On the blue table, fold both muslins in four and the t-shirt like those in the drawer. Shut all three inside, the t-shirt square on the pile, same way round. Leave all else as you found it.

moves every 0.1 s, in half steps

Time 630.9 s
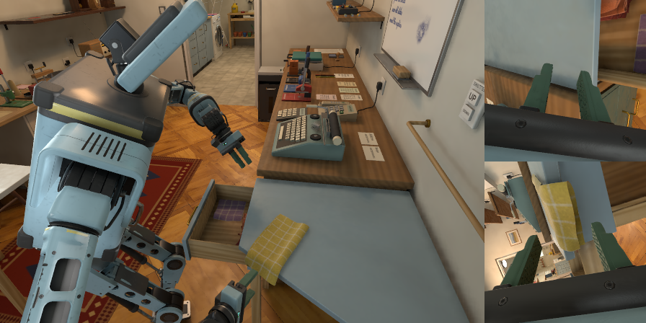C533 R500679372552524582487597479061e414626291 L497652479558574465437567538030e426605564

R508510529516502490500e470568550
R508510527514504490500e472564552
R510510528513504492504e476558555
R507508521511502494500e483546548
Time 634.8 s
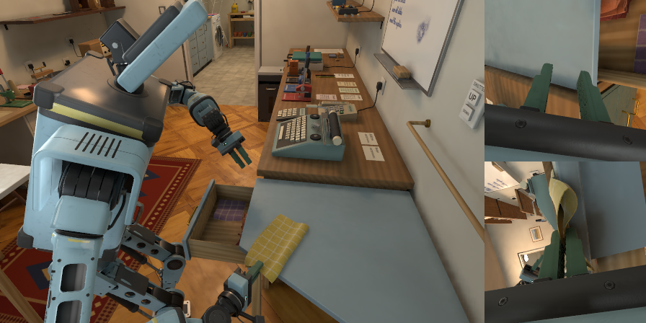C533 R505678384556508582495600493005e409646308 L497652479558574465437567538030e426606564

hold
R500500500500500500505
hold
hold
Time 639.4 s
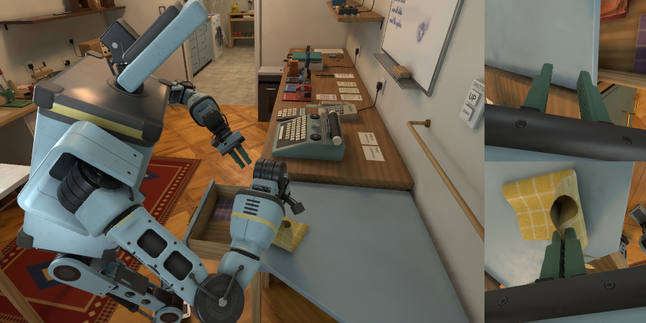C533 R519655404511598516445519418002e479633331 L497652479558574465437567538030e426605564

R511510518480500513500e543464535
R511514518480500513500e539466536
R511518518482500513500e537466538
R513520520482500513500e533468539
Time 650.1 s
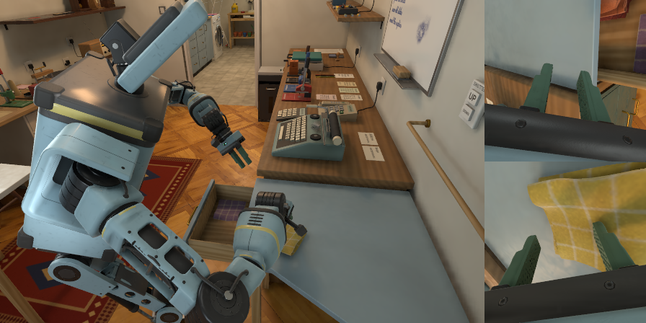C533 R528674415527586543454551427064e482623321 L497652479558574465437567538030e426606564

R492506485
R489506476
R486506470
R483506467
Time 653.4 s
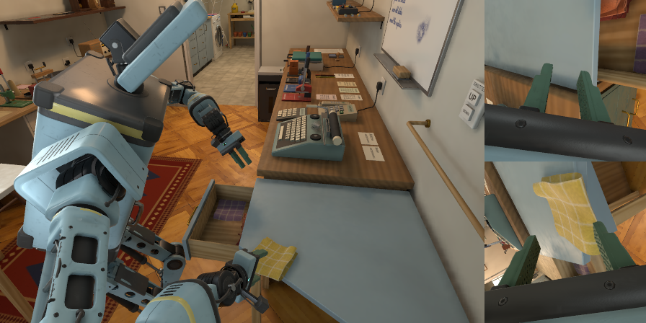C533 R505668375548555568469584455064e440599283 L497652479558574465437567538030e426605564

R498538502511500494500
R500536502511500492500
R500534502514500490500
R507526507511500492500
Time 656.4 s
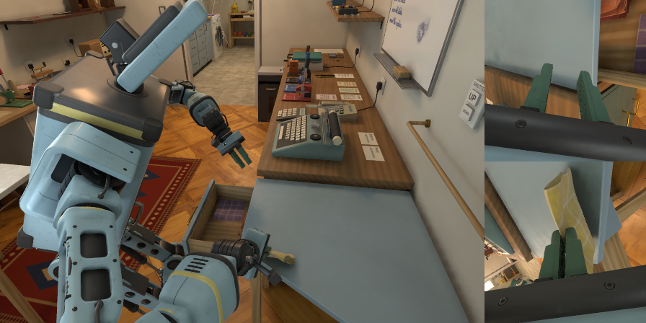C533 R510659382539570560463572441004e450598285 L497652479558574465437567538030e426605564

R499460508478492515500
R492462513480490513500
R484460526482490509500
R478462539483490508500
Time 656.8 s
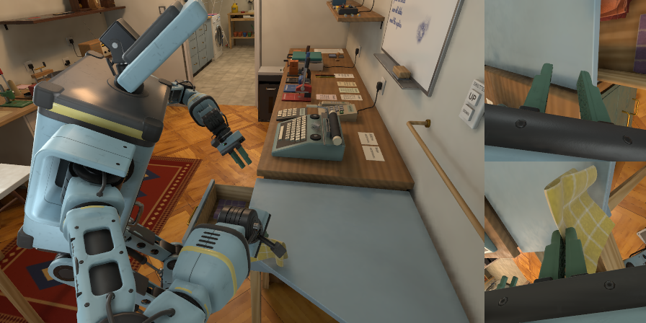C533 R507650386528581551462558428004e457597288 L497652479558574465437567538030e426606564

R473466548483490508500
R468474554485490508500
R466482554485490508500
R466488554487490506500e563508552
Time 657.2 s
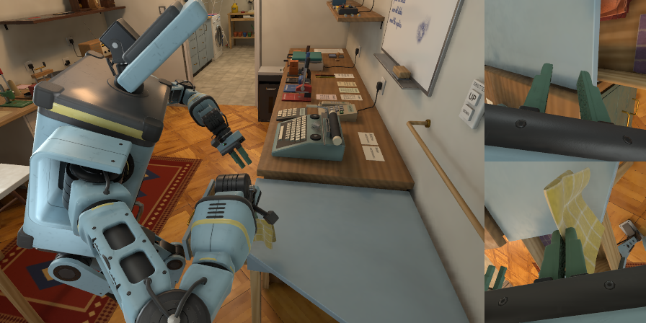C533 R500644398519588543465547419004e471600298 L497652479558574465437567538030e426606564

R466496552493490505500e551506548
R464502551498492502500
R462502551500492500500
R460502551500492500500
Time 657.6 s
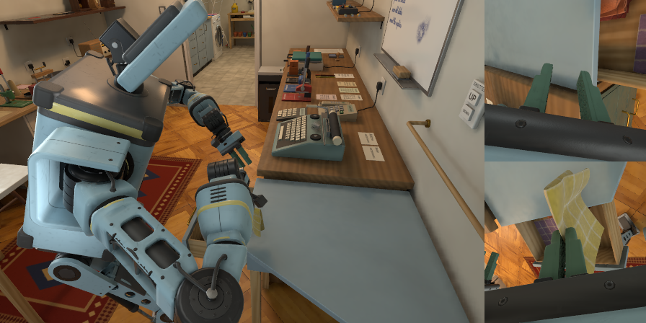C533 R492644410516589542470545416004e481603308 L497652479558574465437567538030e426605564

R458504552498492502500
R456506552498492502500
R458506552500492500500e535514562
R460506551500492500500
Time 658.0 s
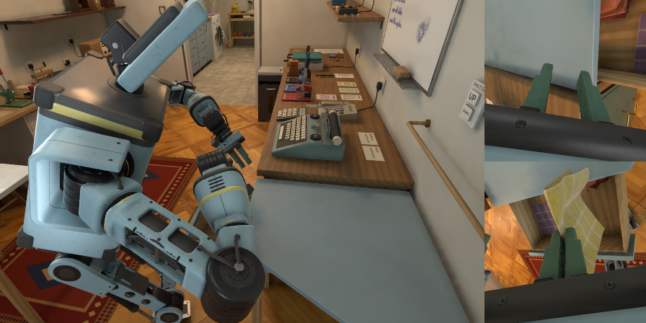C533 R483646421513590542475544414004e489607322 L497652479558574465437567538030e426606564

R462506549498492502500
R465508547498492502500
R469510544498492500500
R473514545500494500500
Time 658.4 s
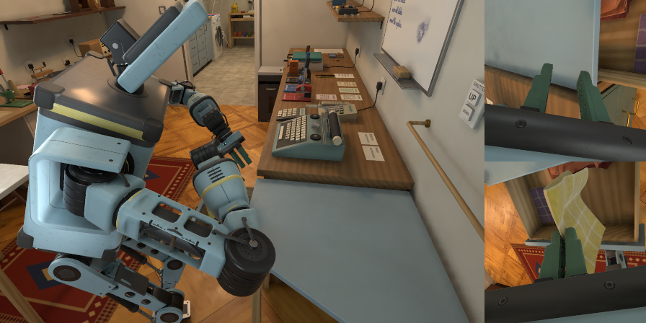C533 R475648432510591541480542412004e495611336 L497652479558574465437567538030e426606564

R475524543
R477536543500498500500
R480544541500496500500e497528544
R482552538e493528535
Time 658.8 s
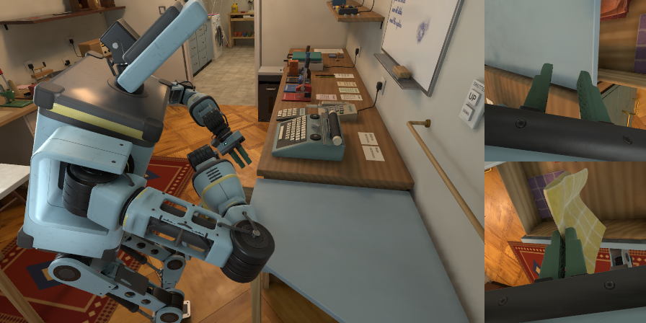C533 R471657441508591541482542411004e495617347 L497652479558574465437567538030e426606564

R485554532502498500500e488532528
R490556527500498500500e487532522
R498556524500498500500e487528516
R501554518e486526510
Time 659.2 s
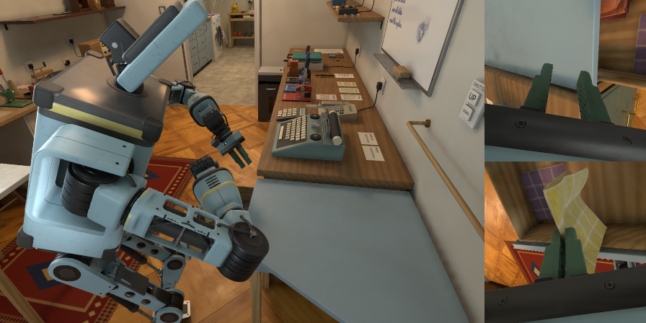C533 R469669448508591541483542411004e493624352 L497652479558574465437567538030e426605564

R502552514e487526506
R502544510e489520504
R503534507
R502520502
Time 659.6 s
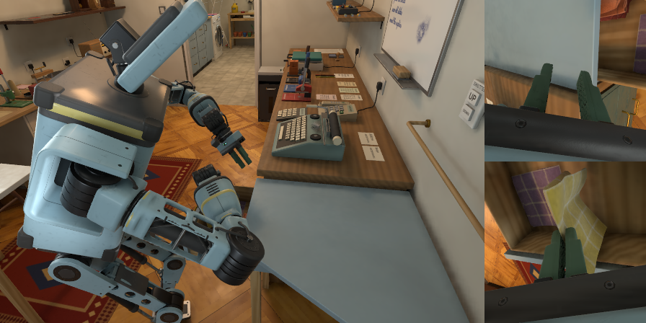C533 R470678449508591541483542411004e490628353 L497652479558574465437567538030e426606564

hold
hold
hold
hold
hold
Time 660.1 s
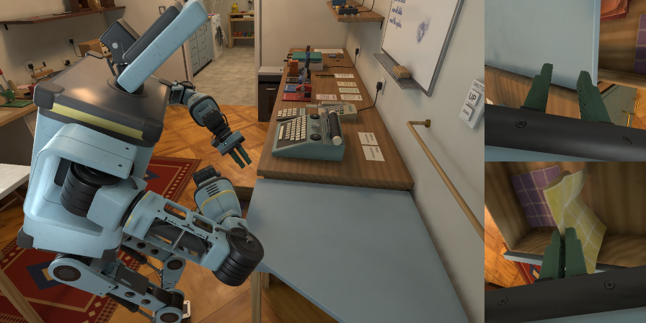C533 R470678449508591542483542411004e490629353 L497652479558574465437567538030e426606564

R502500510
R505500519
R506500527500498498500
R506500529502498498500
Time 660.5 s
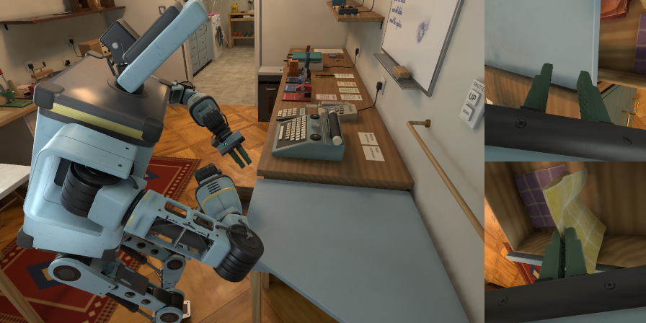C533 R471678453508591542483542411004e490629357 L497652479558574465437567538030e426606564

R506500529
R506500527502500500500
R506500525e503496519
R505500519502498498500e502494512
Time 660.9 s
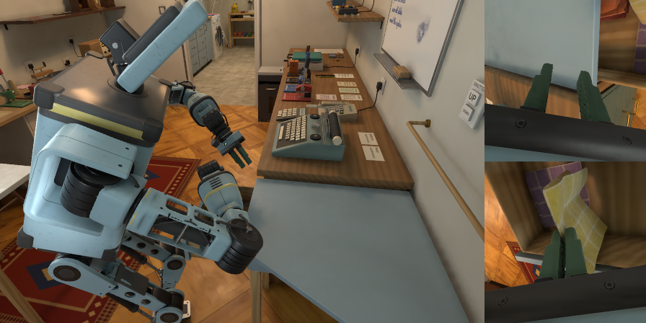C533 R472679459508590543483544412004e490629362 L497652479558574465437567538030e426606564

R502500512e501498506
R501504506502500500500e500502500
R500512500502500500500
R499518494
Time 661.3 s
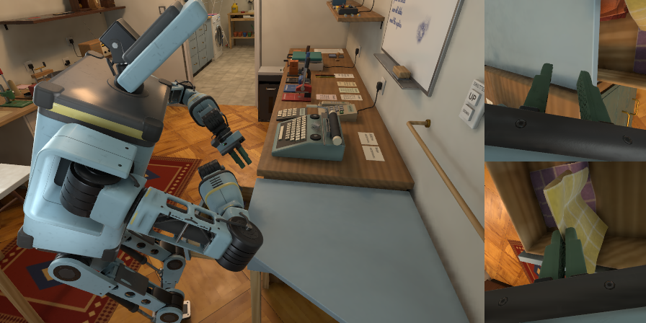C533 R473680461508589545484545412004e490629362 L497652479558574465437567538030e426606564

R498520490
R498516486
R497510479498500500500
R496508475
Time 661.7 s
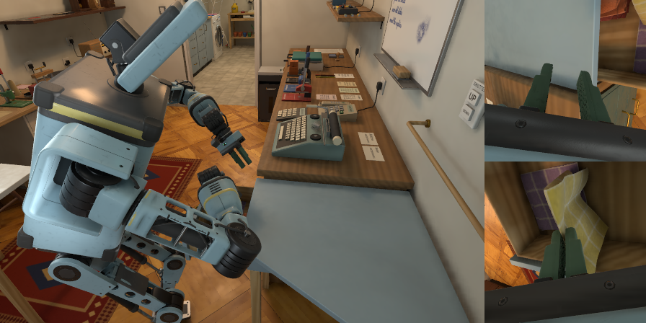C533 R472683458508589544485545412004e489631359 L497652479558574465437567538030e426606564

R496508475496500501500
R493510477
R495512477496500501500
R497514479e500498486
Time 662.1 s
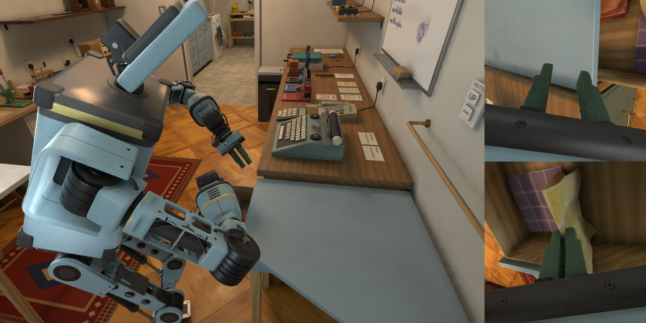C533 R471685452507590542484543411004e488632355 L497652479558574465437567538030e426606564

R497514479496500499500
R497516479496500499500
R495518481494500501500
R495516481494498501500
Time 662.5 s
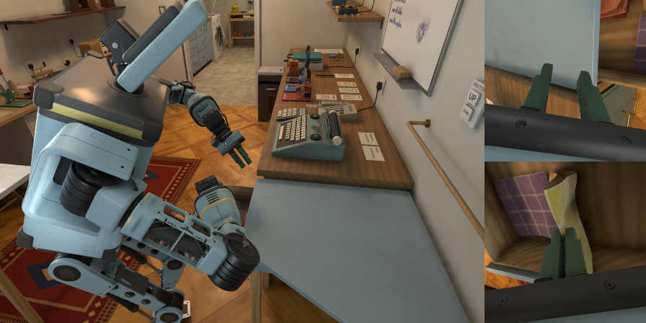C533 R470689448507592539484540410004e487632352 L497652479558574465437567538030e426606564

R497516481494498501500
R497518481494500501500
R497520481494500501500
R497520481494500501500
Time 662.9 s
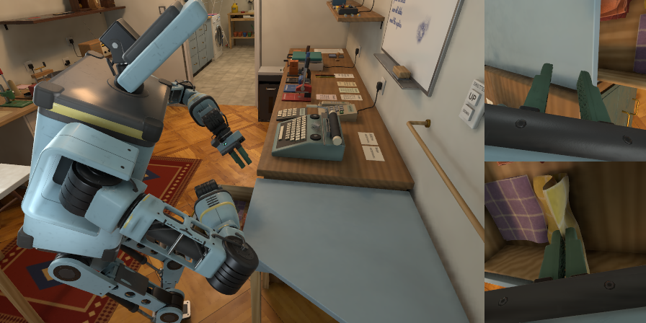C533 R469693444506593535484536408004e486633351 L497652479558574465437567538030e426606564

R496520483491500503500
R496520483490500502500e503498507
R496520485490500500500e503498509
R498520486490500500500e499500506
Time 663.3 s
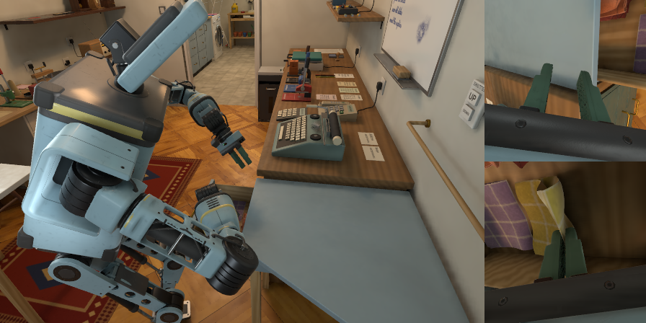C533 R468697440505596528484529406004e486633351 L497652479558574465437567538030e426606564

R498522486488500502500e499502506
R496524485488500502500e499504508
R496522485490500502500e499504508
R498518488490500502500
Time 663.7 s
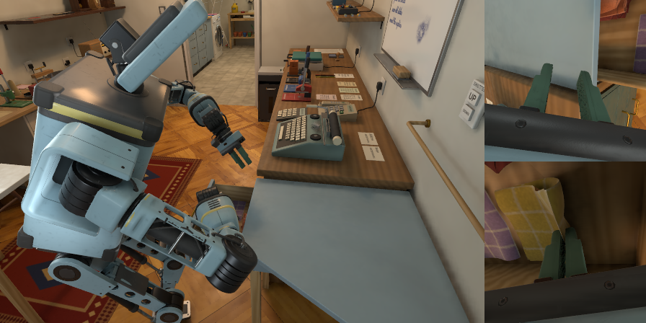C533 R468702437503598520483521404004e486634353 L497652479558574465437567538030e426605564

R499514492492500501500
R499510494494500501500
R501508496
R500504498498500500500
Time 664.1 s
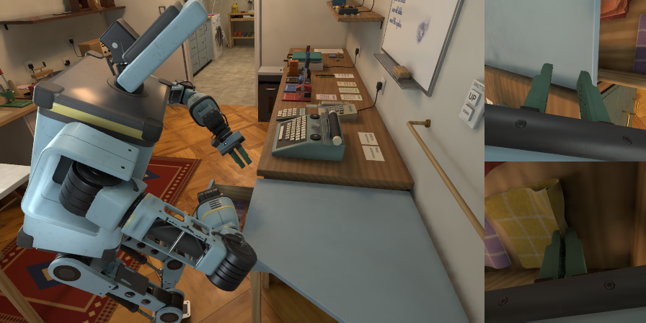C533 R468705435502599516483516403004e486634354 L497652479558574465437567538030e426605564

R500500500
hold
R500500500500500500510
R500500498500500500505
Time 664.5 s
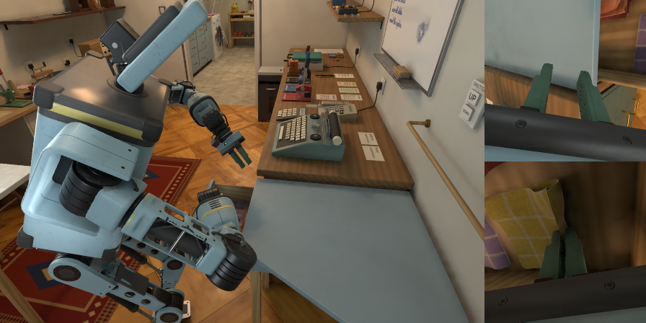C533 R468705435503599515483516403009e486634354 L497652479558574465437567538030e426605564

R500500498500500500506
R498500498
R498500498500500500511
R501500496
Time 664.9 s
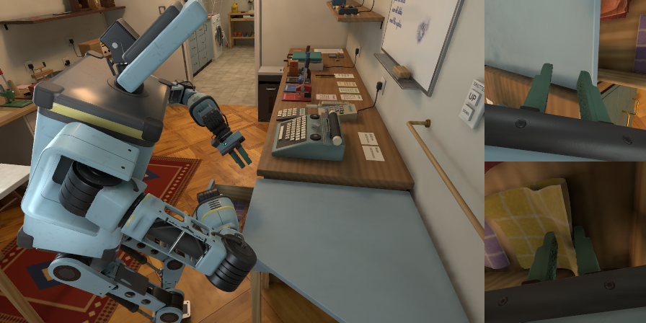C533 R467705435503599515483516403022e486634354 L497652479558574465437567538030e426605564

R501500496
hold
hold
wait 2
R499500496
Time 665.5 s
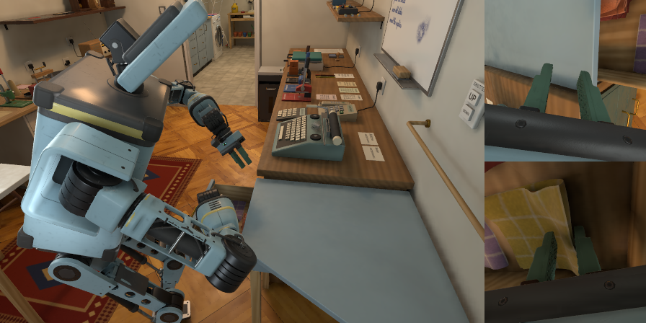C533 R467705434503599515483516403022e486634353 L497652479558574465437567538030e426605564

R498500490
R496498483498500500500
R497494481
R498492484498500502500
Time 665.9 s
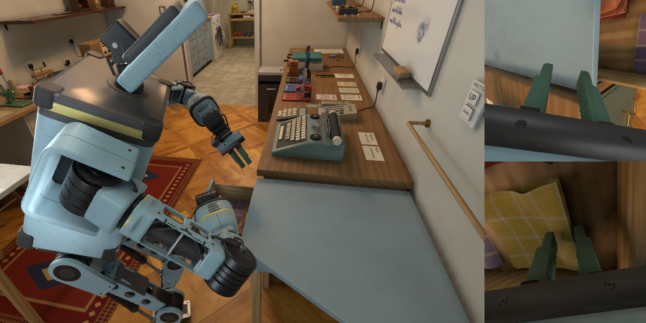C533 R467704431503599514483515403022e486634350 L497652479558574465437567538030e426605564

R498490486
R498484490
R498482490500500500503
R499484494500500500503e509488495
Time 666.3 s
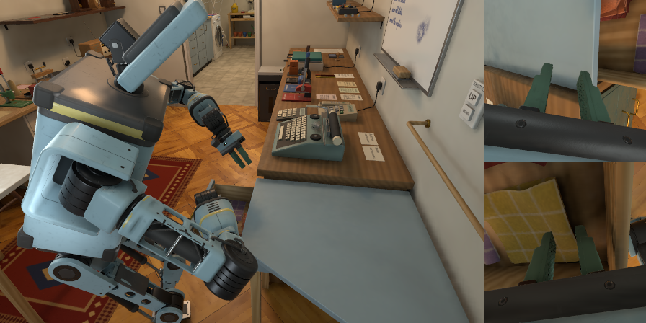C533 R466700428502599514483514402025e486633348 L497652479558574465437567538030e426605564

R501488496
R498492500
hold
R500500500
hold
R500498500
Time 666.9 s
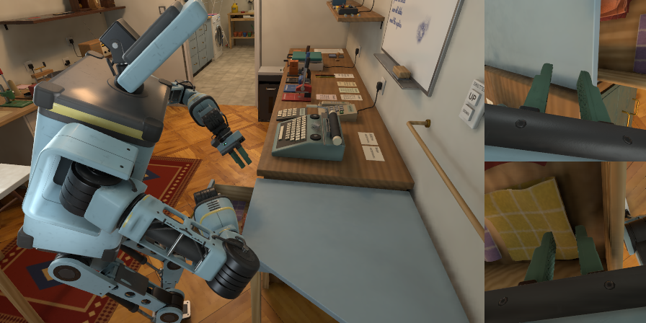C533 R466699428502599514483514402025e487631348 L497652479558574465437567538030e426606564

R500486500
R502468500502502498500
R502452498506502499500
R503442496508502499500
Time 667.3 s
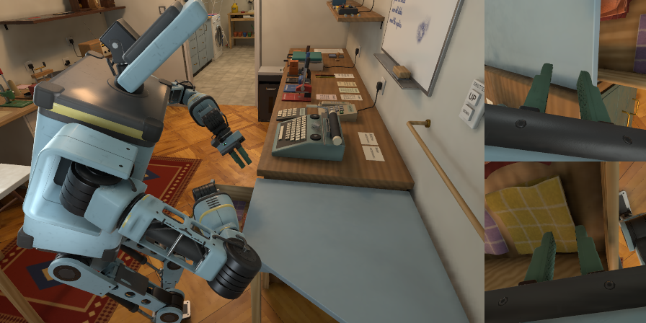C533 R466693428503599516482516403025e488629346 L497652479558574465437567538030e426606564

R507436493509502497500e513470478
R509434491510504498507e514466474
R520434485512508498500
R532436478517510496514
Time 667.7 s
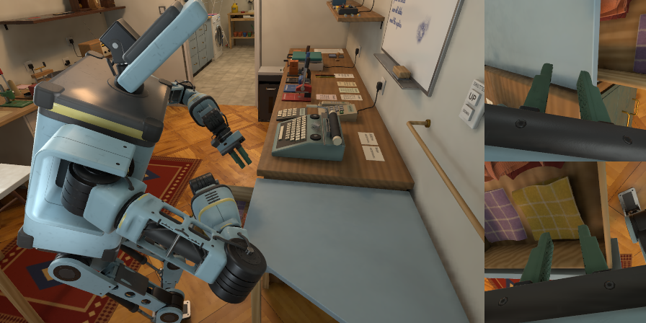C533 R469678426506597524479525405032e490622339 L497652479558574465437567538030e426606564

R541442470519510497500
R546452464517510496500
R544464462515510494500
R540474460513510496500e472468427
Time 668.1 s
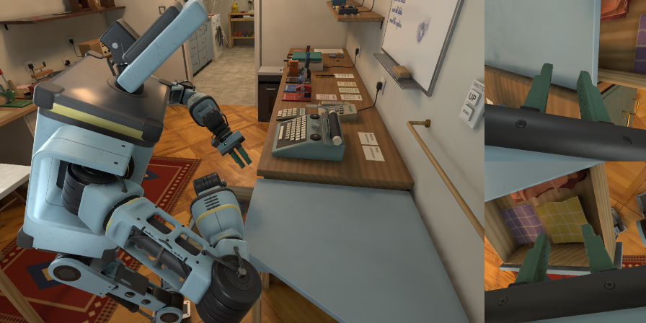C533 R478667418511593536473538411039e486615322 L497652479558574465437567538030e426606564

R539480453511510496500e466466428
R538482449511512496506e458468427
R539484445511512496500
R539484443511510496500
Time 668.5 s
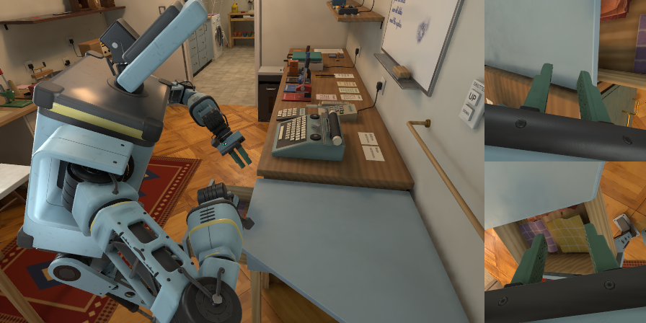C533 R487663407518589542467546418045e477608306 L497652479558574465437567538030e426605564

R537486439511510496500
R538490435511510496500
R536492435509510495500
R532496438509510495505
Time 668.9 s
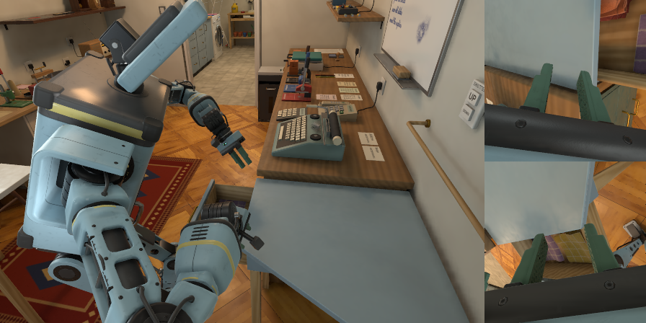C533 R495660393524584548463554424045e463601293 L497652479558574465437567538030e426605564

R524498449509508497500
R518498460
R511498479502502498500
hold
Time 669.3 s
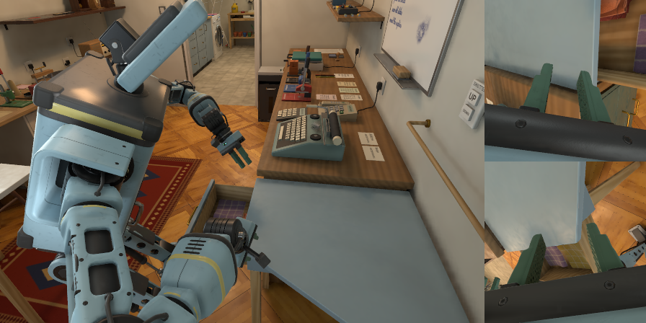C533 R499660384528582550461558428050e454596287 L497652479558574465437567538030e426605564

hold
hold
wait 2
L491510507498500498500
L483522516497502495500
